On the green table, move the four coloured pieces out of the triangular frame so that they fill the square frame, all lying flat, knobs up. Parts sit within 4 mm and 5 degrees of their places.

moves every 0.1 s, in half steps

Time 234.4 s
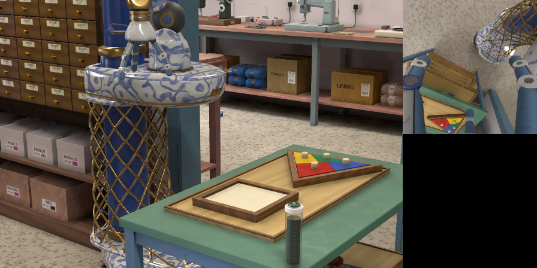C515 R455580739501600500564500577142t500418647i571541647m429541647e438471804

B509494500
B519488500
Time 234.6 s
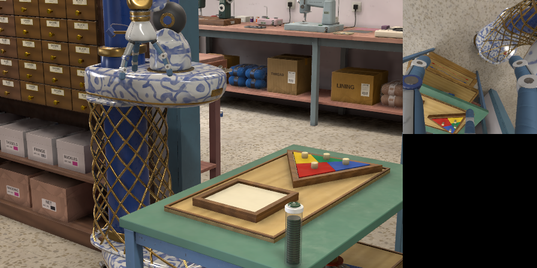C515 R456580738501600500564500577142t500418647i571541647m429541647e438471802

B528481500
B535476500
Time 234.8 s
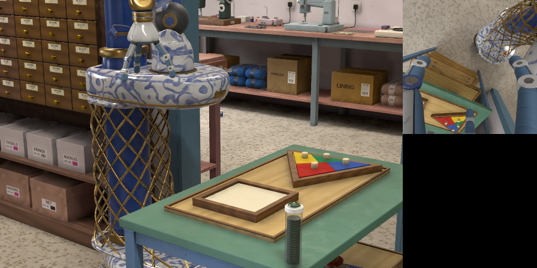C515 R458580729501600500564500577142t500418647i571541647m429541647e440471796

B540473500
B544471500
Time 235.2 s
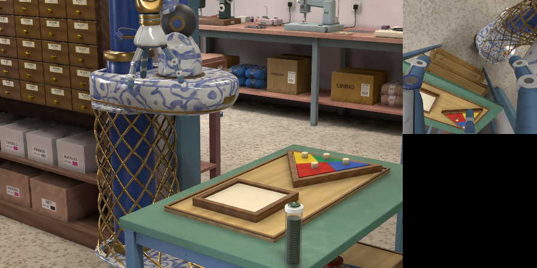C515 R465580706501600500564500577142t500418647i571541647m429541647e447471774

B544471500
B539474500
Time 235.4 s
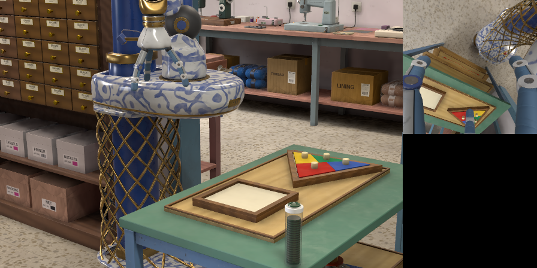C515 R468580698501600500564499577142t500418647i571541647m429541647e450471763

B533478500
B525483500
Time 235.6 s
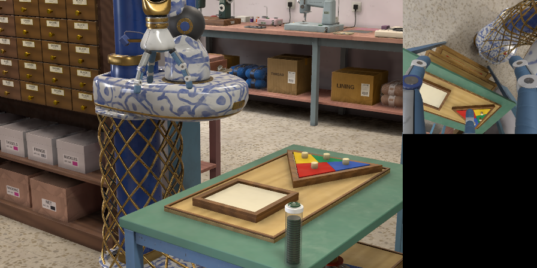C515 R471580688501600500564499577142t500418647i571541647m429541647e453471754

B516489500
B507495500
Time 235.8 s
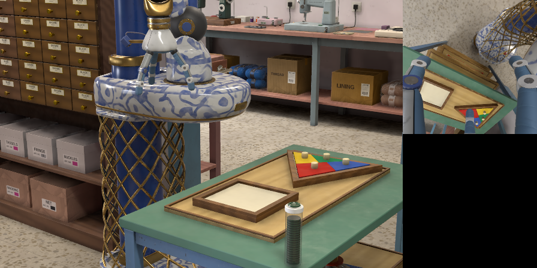C515 R472580684501600500564499577142t500418647i571541647m429541647e454471750

hold
hold
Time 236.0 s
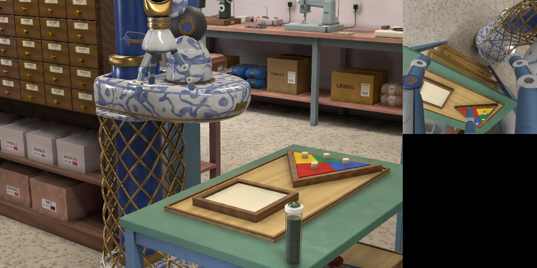C515 R472580685501600500564499577142t500418647i571541647m429541647e455471749

R503500501t500505500i496498500m504498500
R507502500t500510500i491495500m509495500
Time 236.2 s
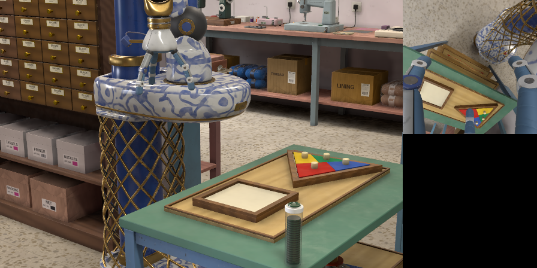C515 R472580685501600500564500577142t500421647i568540647m432540647e455471749

R519506499t500512500i490494500m510494500
R534510501500498500500t500510500i491495500m509495500
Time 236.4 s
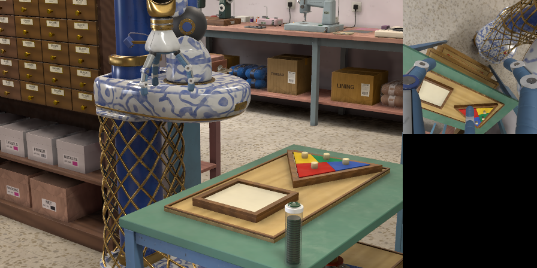C515 R475581685501600500564499577125t500429647i561535647m439535647e455471748

R554516502t500507500i491495500m509495500
R572522502500496500500t500505500i491495500m509495500
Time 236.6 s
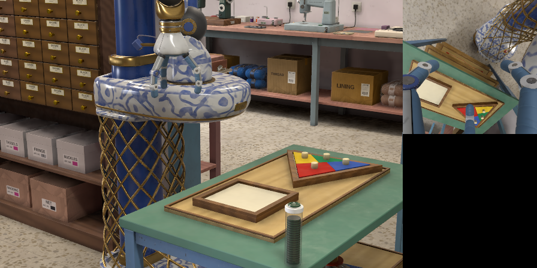C515 R481583685500600500563500578115t500434647i556533647m444533647e458470746

R590528502500494500500t500505500i491495500m509495500
R605530502t500506500i491495500m509495500
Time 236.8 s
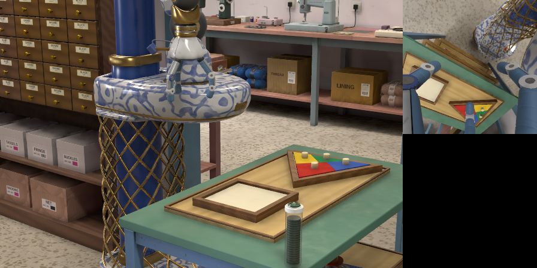C515 R492586685500600500561500579105t500437647i551530647m449530647e462469740

R613532503499496498500t500507500i491494500m509495500
R616534504499494498500t500508500i491494500m509494500
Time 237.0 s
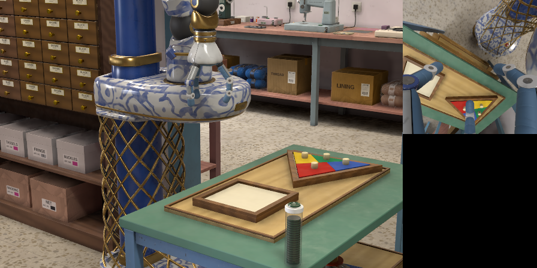C515 R504590686500600500560500580094t500441647i546526647m454527647e466470733

R616534504499494498500t500508500i490494500m510494500
R616534504499494498500t500508500i490494500m510494500
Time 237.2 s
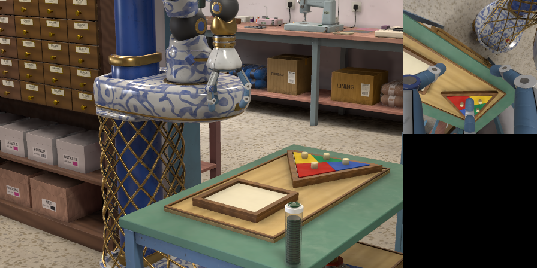C515 R513593686500600500559500581085t500445647i542524647m458524647e471472724

R617534506499494498500t500508500i490494500m510494500e562528420
R619536505499494498500t500508500i489494500m511494500e572532425
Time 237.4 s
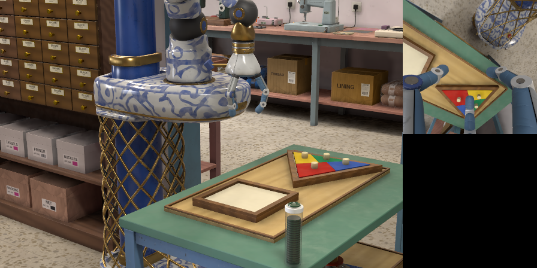C515 R529598687500600500557500582070t500451647i535520647m465520647e478475715

R619534505499494498500t500510500i495497500m505497500e577538431
R617534506499494498500t500512499i495497499m505497499e579542438
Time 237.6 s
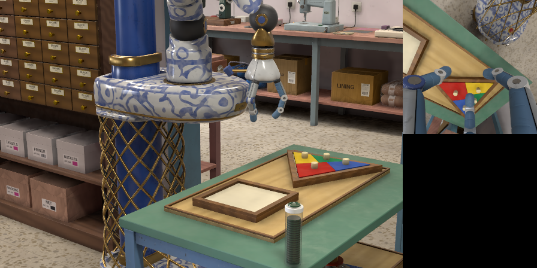C515 R542601687499600500555500584059t500457647i530517647m470517647e486479707

R615534507499494498500t500512500i497498500m503498500e583546444
R617534506499494498500t500503499i493497498m506496498e575558443
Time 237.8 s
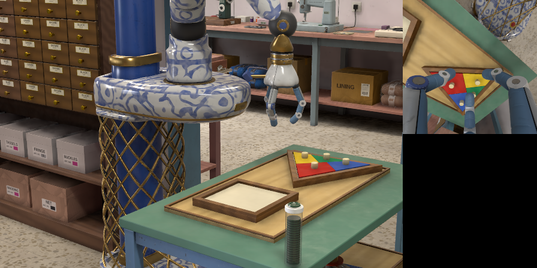C515 R551605688499600500554500584053t500463647i529516647m471517647e495484700

R614534505499494498500t500512497i481489493m519489493e564572438
R609534504499494498500t500504500i499500500m501500500e559582441
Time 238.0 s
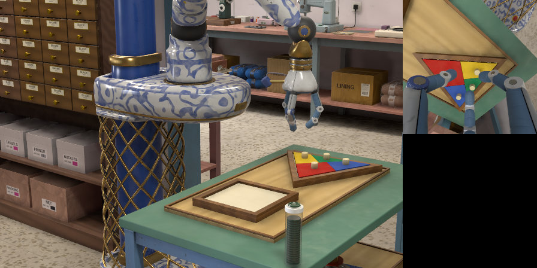C515 R566609688499600500551500586034t500469645i519511644m481511644e503492693

R597534505t500510498i492495497m509495497e557580452
R583534505499496498500t500498501i509505503m491505503e546576462
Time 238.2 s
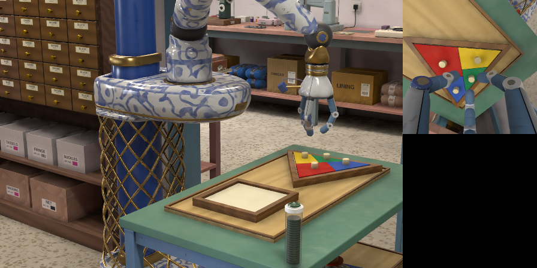C515 R574612689499600500551500586035t500471646i520512645m479512645e509501688

R562532502t500498501e538560474
R543530500
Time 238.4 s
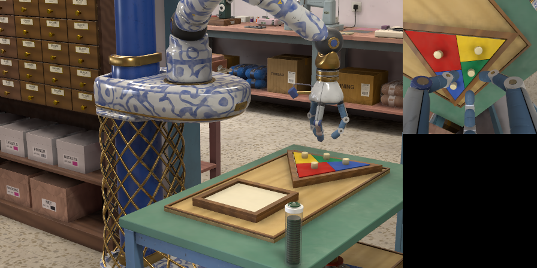C515 R582617689499600500549500587042t500469646i525514646m475514646e514509685

R524526500
R510524501499498498500e506524491
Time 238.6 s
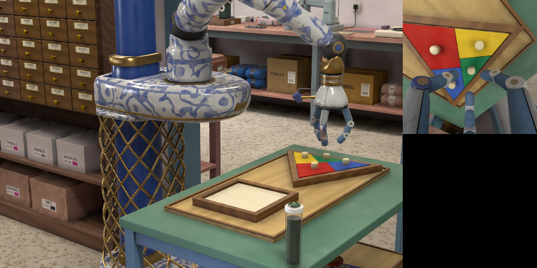C515 R585620689499600500549500587045t500469647i526515646m473515646e517512684

R503518501e497524488
R502512499e492520488
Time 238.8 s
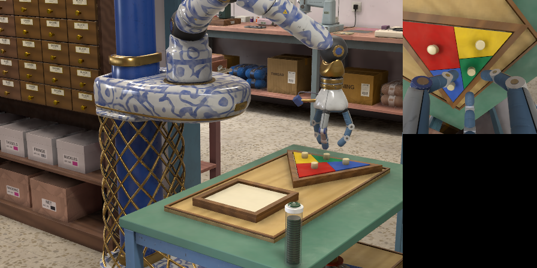C515 R585622689499600500549500587045t500469647i526515646m473515646e517515683

R500506500
hold
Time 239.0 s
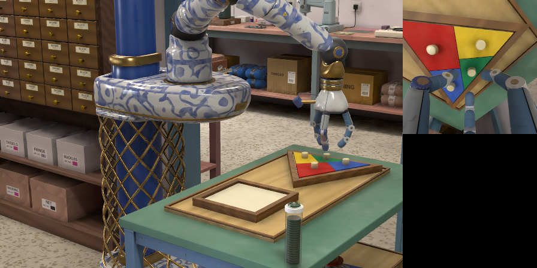C515 R585622689500600500549500587045t500469647i526515646m473515646e517516682

hold
R496506501t500505500i496498500m504498500
R492512503
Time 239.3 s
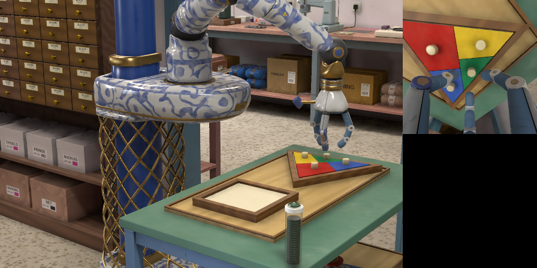C515 R584623689500600500549500587044t500470647i526515646m474515646e517516682

R492518503t500505500
R494522502t500505500i496498500m504498500
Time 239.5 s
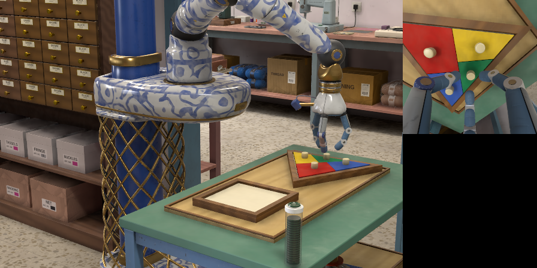C515 R583625689500600500549500587037t500473647i523513646m477513646e517517681

R497526502t500505500m504498500
R498526501t500505500i497498500
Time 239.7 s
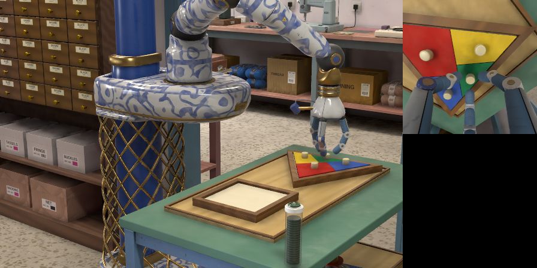C515 R583627690500600500549500587034t500476647i522513646m478513646e517519681

R500520500t500505500i496498500m504498500
R500512500t500505500m504498500
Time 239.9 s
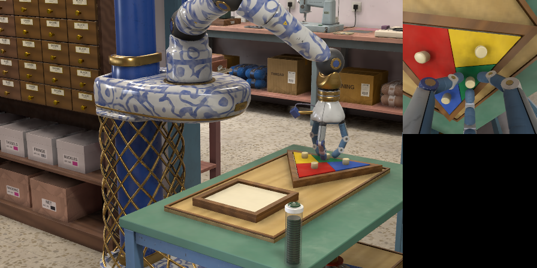C515 R583630690499600500549500587028t500479647i520511646m480511646e518520681

Rt500505500i496498500
Rt500505500i496498500m504498500
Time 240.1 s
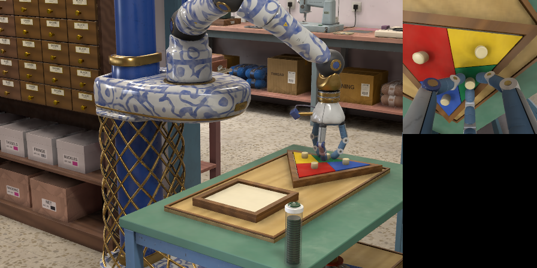C515 R583631690500600500549500587024t500482647i518511646m482510646e518521681

Rt500505500i496498500m504498500
Rt500505500i496498500m504498500
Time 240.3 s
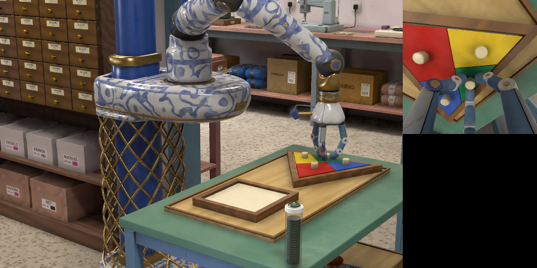C515 R583631690500600500549500587018t500485647i515509646m484509646e518520681

Rt500500499i496498500m504498500
Rt500499500i496497500m499500500
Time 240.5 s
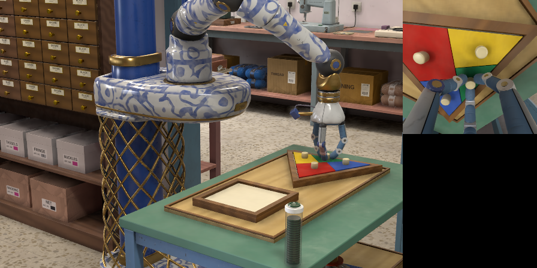C515 R583631690500600500549500587016t500485647i514508647m485509647e518520681

Rt500504498i497498498m504497498
Rt500512495i490494494m512493494
Rt500517492i484490489m519489489
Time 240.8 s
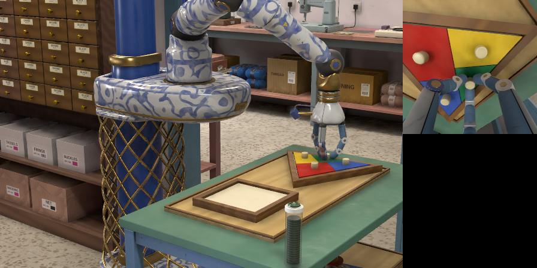C515 R583631690500600500549500587015t500486647i513508646m485509647e518520681

Rt500513494i486492492m516491491
hold
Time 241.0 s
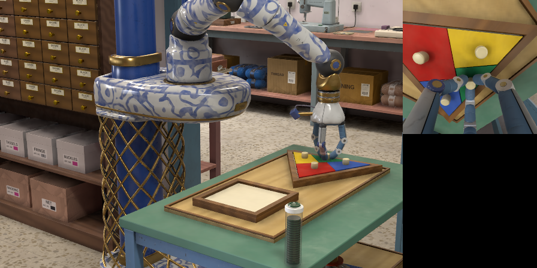C515 R583631690500600500549500587012t500488646i512507646m486508646e518520681

R500492500
R500482500
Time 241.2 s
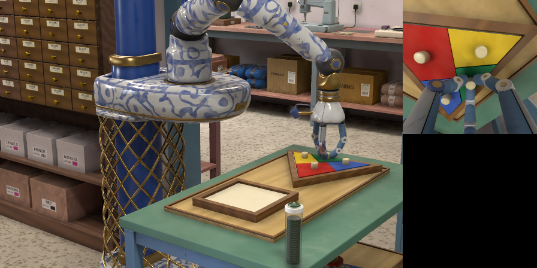C515 R583630690500600500549500587012t500488646i512507646m486509646e518520681

R498464497
R493450490500498500500
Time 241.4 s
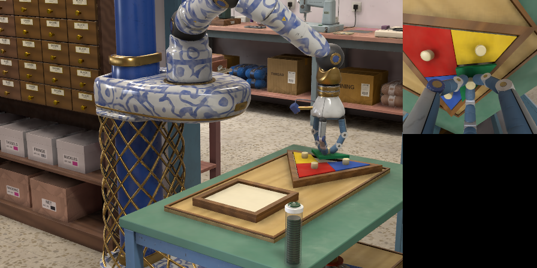C515 R583625689500600500549500587012t500488646i512507646m486509646e517518681

R482458476500492500500
R469474458500488500500
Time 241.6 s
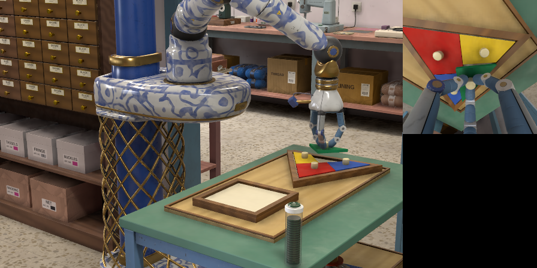C515 R580621686500600500545500589012t500488646i512507646m486509646e513515681

R455488434500484500500m515490491
R443496418501480502500
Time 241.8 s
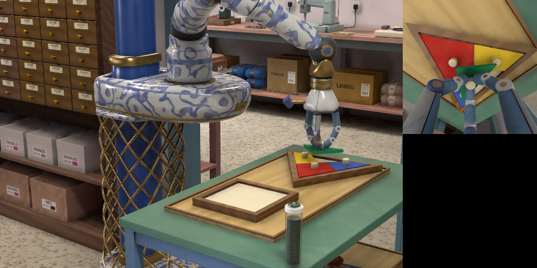C515 R575620678500600500539500592012t500488646i512507646m486509646e507515680

R437500410501476502500t500512494i485491491m516490490
R435500407500474500500t500514493i483490490m518489489
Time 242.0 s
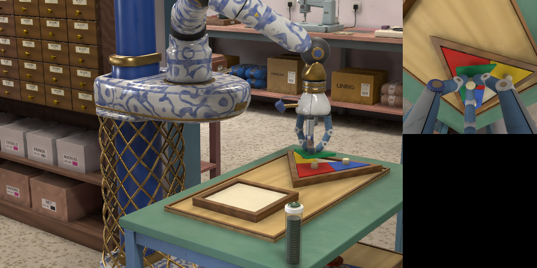C515 R568620668500600500530500595012t500488646i512507646m486508646e500517678

R434500405500474500500t500516492i481489488m520488487e442514489
R432500403500474500500t500517491i480489487m521487486e448516491
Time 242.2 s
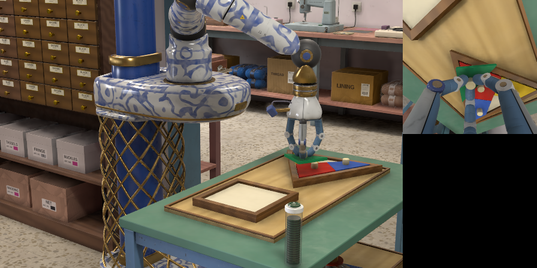C515 R561620657500600501521499598012t500488646i512507646m486508646e493518676

R434500405498474501500t500516491
R434500405498474501500
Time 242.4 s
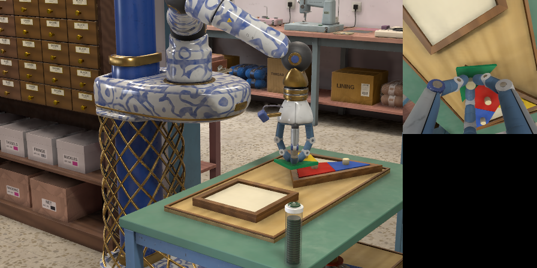C515 R555620649500600501514499599012t500488646i512507646m486508646e488521675

R434500405498476501500
R434500402498476501500
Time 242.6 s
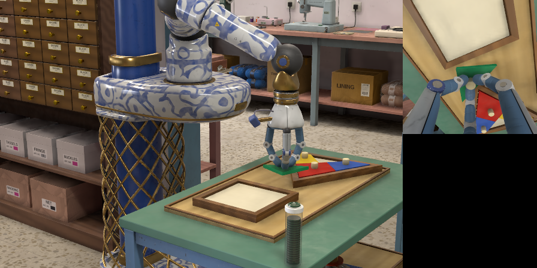C515 R546620636500600500502500600012t500488646i512507646m486508646e483524675

R432500403498474501500
R435500407498474501500
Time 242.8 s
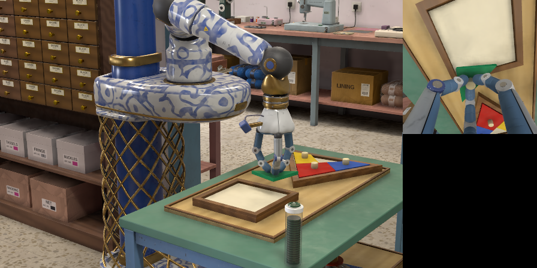C515 R539620626500600500492500600012t500488646i512507646m486508646e481528674

R439500409498476501500
R442504414498476501500
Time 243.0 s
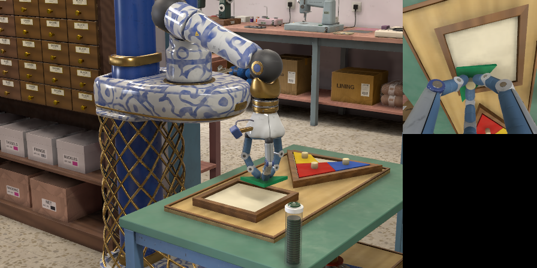C515 R534620618500600501486500599012t500488646i512507646m486508646e480532673

R452510429498480501500
R465514449498486501500
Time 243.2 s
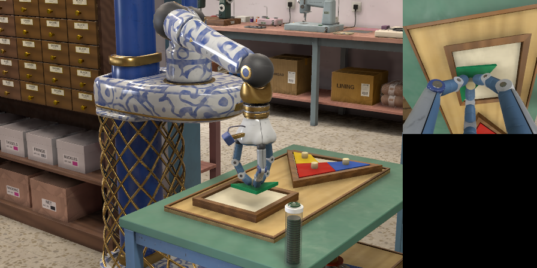C515 R528622610500600501478499598012t500488646i512507646m486508646e481537672

R482512469498492501500
R492508484498496501500
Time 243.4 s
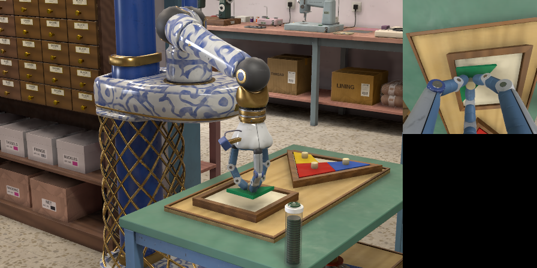C515 R525623606500600501475500597012t500488646i512507646m486508646e482540672

Rt500513493i483491489m518489488
Rt500511495i486492492m515490491
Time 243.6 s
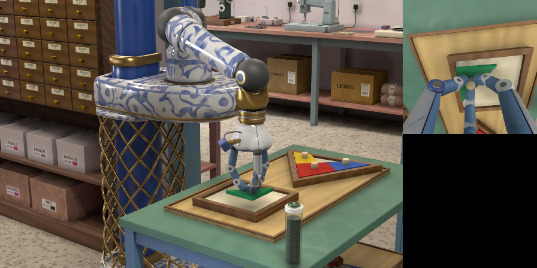C515 R525624606500600500474500597012t500488646i512508646m486508646e483540671

hold
hold
